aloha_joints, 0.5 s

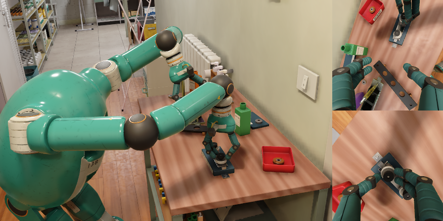R joints 118 25 -68 62 89 -98 -107, 568 49 58, 0 0 -100, -99 17 0, 28, tips 0 -23 146, 12 22 146, -12 22 146. L joints 116 85 -56 132 -84 93 -58, 443 200 171, 40 -3 -91, -65 -72 -26, 69, tips 0 44 146, 12 -43 146, -12 -43 147. Torso joints 389. Base. Camera 752 -947 688, -31 85 -42, 95 31 -6
[2.017, 1.482, -0.972, 2.309, -1.470, 1.615, -1.019, 0.55, 0.000, 0.044, 0.146, 0.012, -0.043, 0.146, -0.012, -0.043, 0.147, 2.057, 0.430, -1.182, 1.082, 1.557, -1.703, -1.873, 0.22, 0.000, -0.023, 0.146, 0.012, 0.022, 0.146, -0.012, 0.022, 0.146, 0.389, 0.000, 0.000, 0.000]

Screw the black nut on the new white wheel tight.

[2.017, 1.482, -0.972, 2.309, -1.470, 1.616, -1.019, 0.55, 0.000, 0.044, 0.146, 0.012, -0.043, 0.146, -0.012, -0.043, 0.147, 2.063, 0.430, -1.190, 1.084, 1.560, -1.695, -2.666, 0.12, 0.000, -0.015, 0.146, 0.012, 0.016, 0.147, -0.012, 0.016, 0.147, 0.388, 0.000, 0.000, 0.000]
